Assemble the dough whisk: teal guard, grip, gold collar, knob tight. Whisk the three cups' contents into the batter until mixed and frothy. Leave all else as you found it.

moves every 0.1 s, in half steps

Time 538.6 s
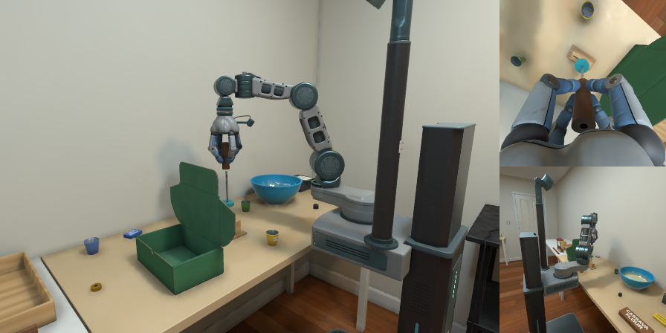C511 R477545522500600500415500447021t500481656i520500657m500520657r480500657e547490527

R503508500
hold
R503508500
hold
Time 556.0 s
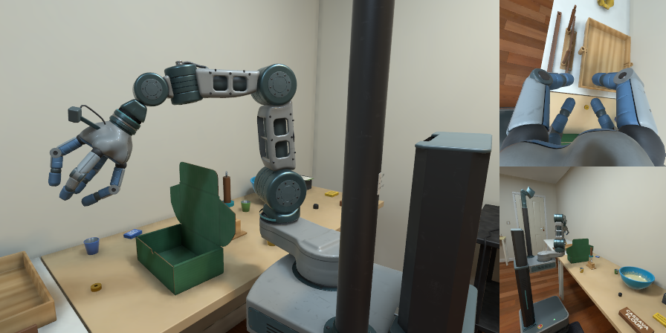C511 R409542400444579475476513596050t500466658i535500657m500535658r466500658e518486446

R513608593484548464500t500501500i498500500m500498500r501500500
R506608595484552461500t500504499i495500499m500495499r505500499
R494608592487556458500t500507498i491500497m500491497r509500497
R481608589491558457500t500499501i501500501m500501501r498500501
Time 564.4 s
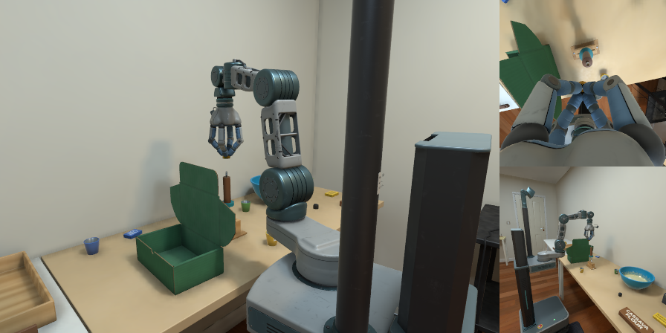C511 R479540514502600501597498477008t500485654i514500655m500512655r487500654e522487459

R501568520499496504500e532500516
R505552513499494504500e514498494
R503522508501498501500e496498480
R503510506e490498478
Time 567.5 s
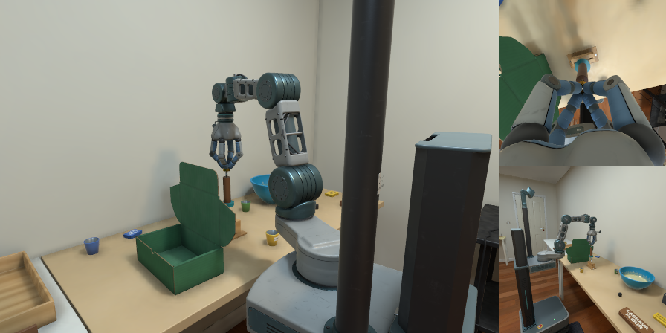C511 R478551521501600500597499475008t500485654i514500655m500512655r487500654e524488468

R499510501
hold
R499510504499500501500
hold
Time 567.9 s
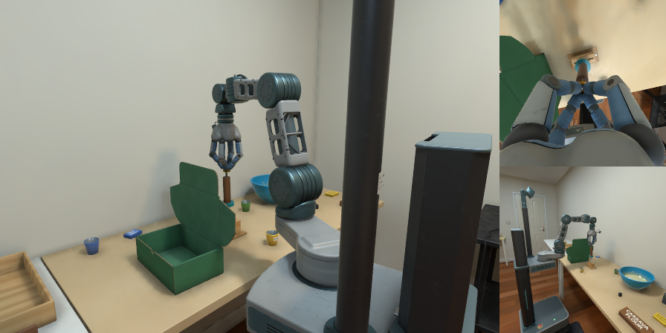C511 R478552521501600501597499476008t500485654i514500654m500512655r487500654e524488468

R499512504
R499514504
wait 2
R499512504
R497510503
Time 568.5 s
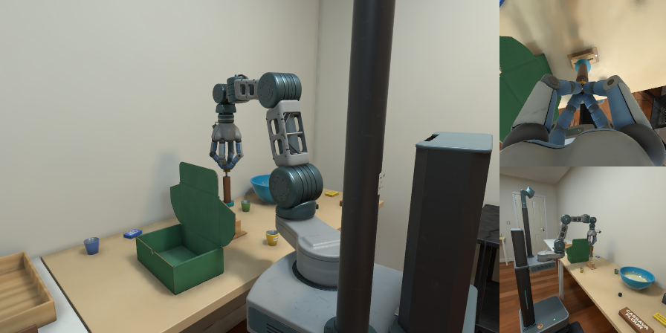C511 R478552521500600501597500476008t500485654i514500654m500512655r487500654e524488468

R497508503
R499506504
R499504504
R499502504
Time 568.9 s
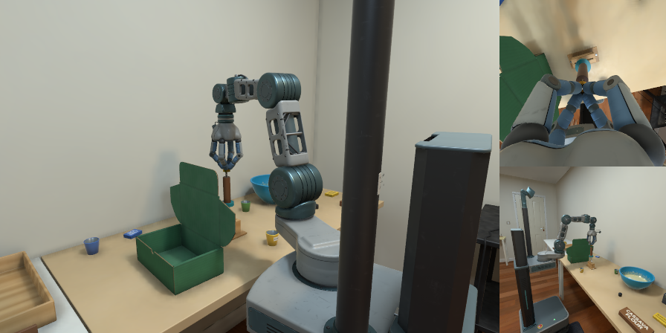C511 R478552521501600500597499476008t500485654i514500655m500512655r487500654e524488468

R499500504
R497498503500500500500
R496494502500496500500
R496492496500492500500
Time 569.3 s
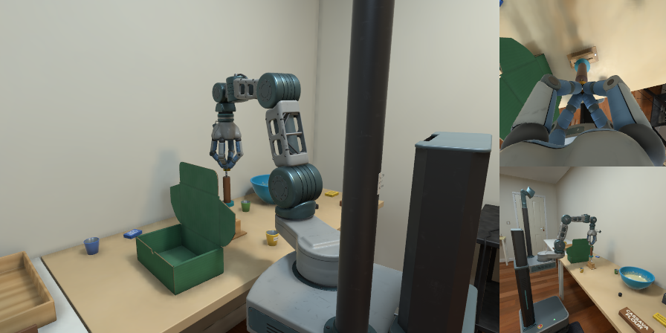C511 R478550521501600501597499474008t500485654i514500655m500512655r487500654e524488468

R502494489
R509498481
R509502481499492501500
R506504487
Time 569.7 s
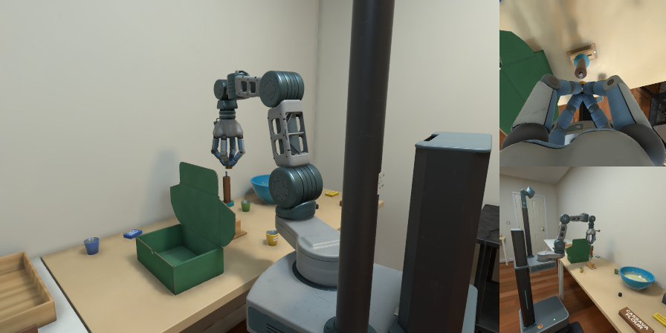C511 R480548518502600501597499476008t500485654i514500655m500512655r487500654e526487465

hold
hold
hold
R489510506
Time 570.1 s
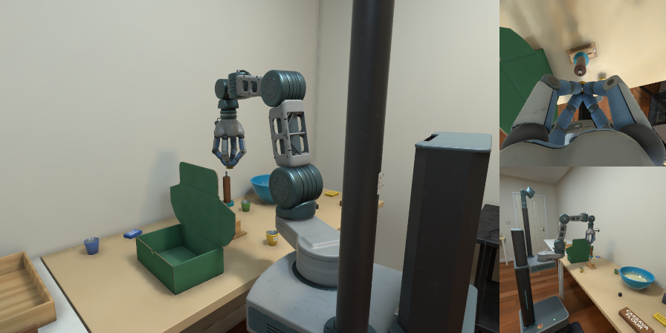C511 R481548517502600501597499476008t500485654i514500655m500512655r487500654e527487464

R484512512
R478516518499496501500
R477516519
R482518514
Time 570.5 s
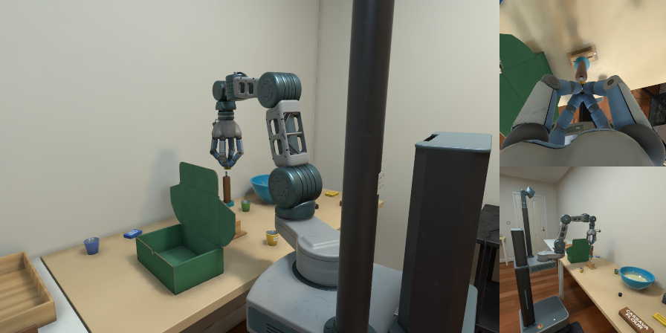C511 R478549521502600501597498476008t500485654i514500655m500512655r487500654e524488467

R489516509500498503500
R496512504
hold
hold
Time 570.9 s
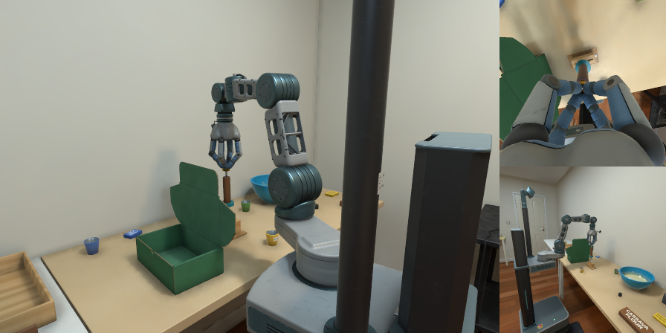C511 R477551521501600501597499476008t500485654i514500655m500512655r487500654e523488468

hold
R500504503499500501500
R500506503
R500508503
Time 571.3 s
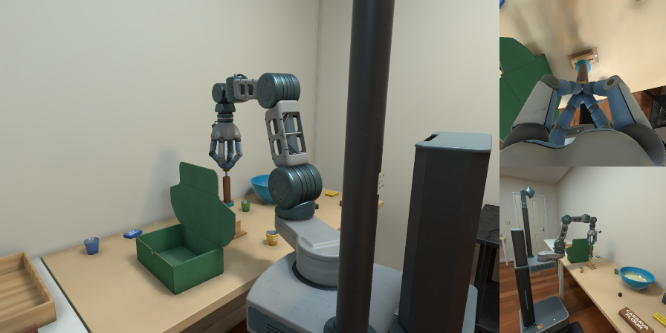C511 R477551521501600501597500476008t500485654i514500655m500512655r487500654e524488468

hold
R500508503
R500508503
R500508503
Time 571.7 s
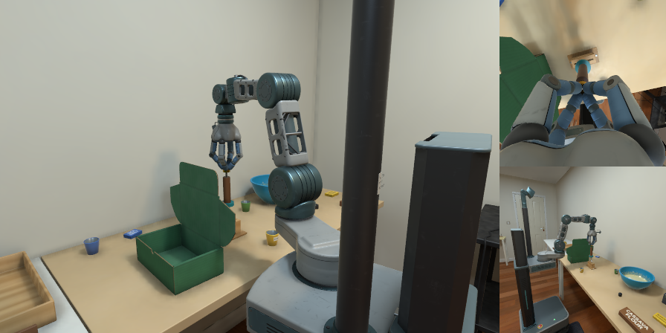C511 R477552521501600501597500476008t500485654i514500655m500512655r487500654e524488468

R497508503
R499508504
R499508504
hold
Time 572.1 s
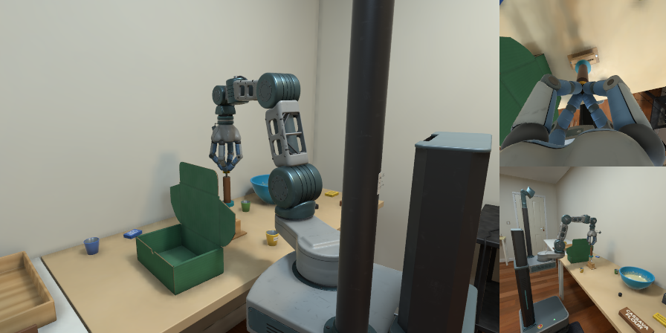C511 R477553521501600500597500476008t500485654i514500655m500512655r487500654e524488468

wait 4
R496502504
hold
hold
hold
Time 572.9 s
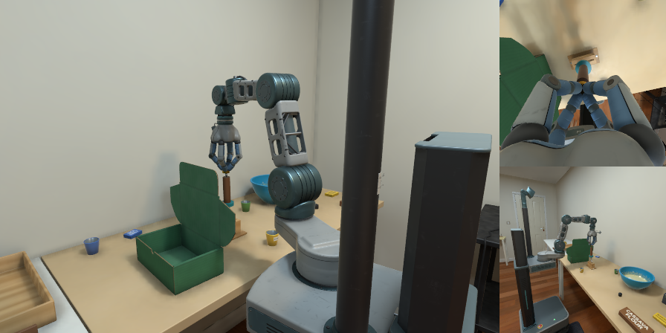C511 R477553521501600501597500476008t500485654i514500655m500512655r487500654e523488468

R500508503
R500512503
R502510507
R505506510
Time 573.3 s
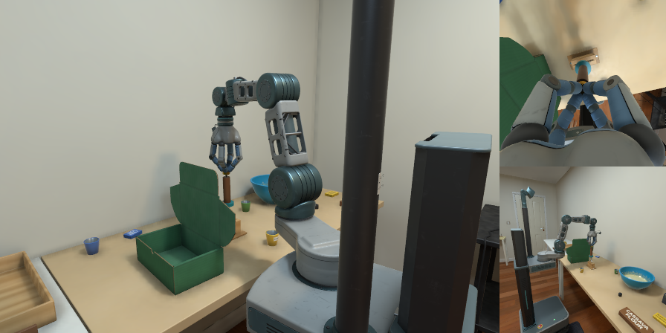C511 R477554522500600501597500476008t500485654i514500655m500512655r487500654e524488468

R508504512
R508504512
R508504512
R506506511
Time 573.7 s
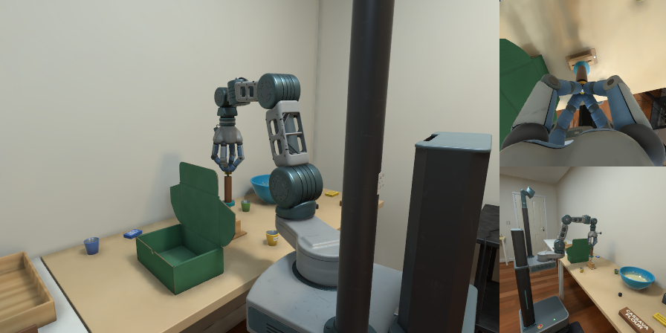C511 R479555523500600500597500476008t500485654i514500655m500512655r487500654e524489469

hold
Rm500473480
R499504504t500508495i482500488m500482487r517500489
Rt500495501i501500498m500502498r499500499
Rt500486504i515500503m500516503r485500504
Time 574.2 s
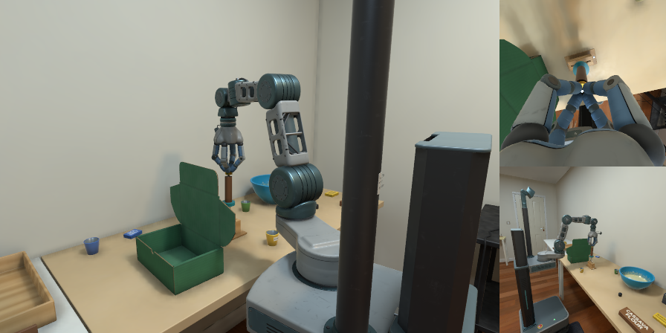C511 R479555524500600501597500476008t500485653i514500654m500512654r487500654e524489470

R500502503t500484505i517500504m500519504r482500504
Rt500489503i515500504
Ri507500501m500508501r493500501
Rt500499500i502500500m500502500
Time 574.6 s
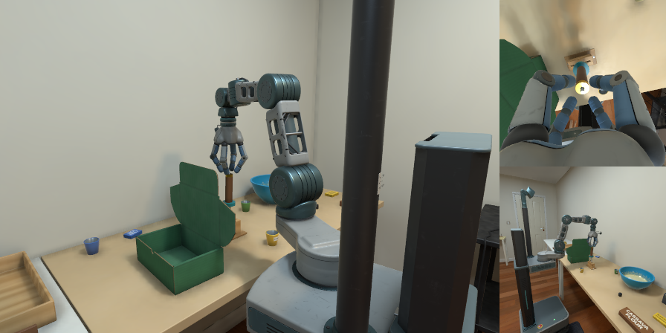C511 R479555524500600501597500476041t500469658i530500658m500530658r470500657e524489470

Rt500501500
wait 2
R499482504
R493466502500496500500
R492464500500494500500
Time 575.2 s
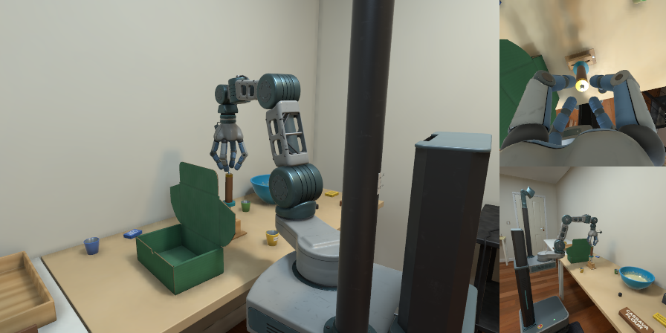C511 R479551524501600501597499476041t500470658i530500657m500530657r470500657e524489469

R497476500500500500500
R497492500499498501500
R494506497
hold
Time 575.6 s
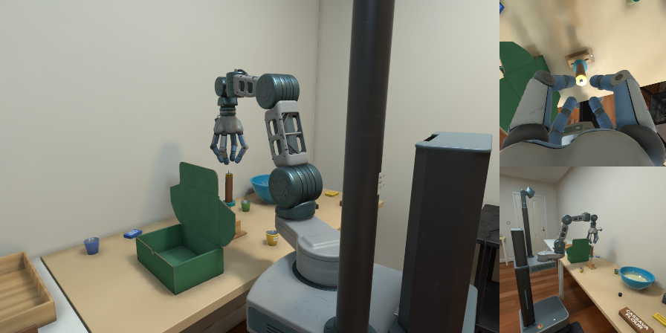C511 R480546524502600501596499474041t500470658i530500657m500530657r470500657e523489469

hold
hold
hold
hold
B496500492
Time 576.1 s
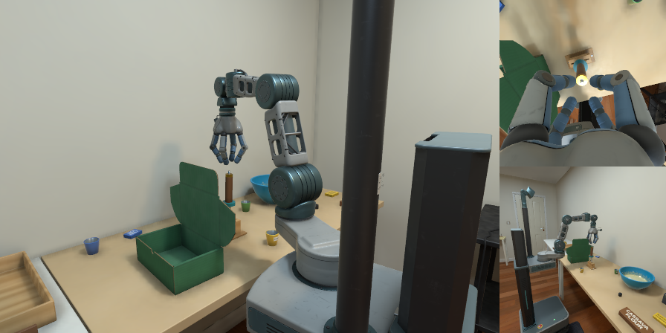C511 R479546524502600501597499475041t500470658i530500657m500530657r470500657e523489469

B488500478
R501514501 B479501460
B472501446
R503512503 B467502437
